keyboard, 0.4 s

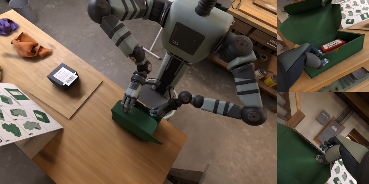R 28 582 205, -18 73 -66, -39 -67 -63, 27, tips 13 20 105, 18 59 105, 4 59 105, -11 59 102. L 157 755 256, -57 81 16, 54 21 82, 0, tips 14 -33 103, 18 -42 106, 4 -41 104, -10 -40 101. Base. Camera 805, 10 89 44, 99 -11 0

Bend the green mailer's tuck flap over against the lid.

-
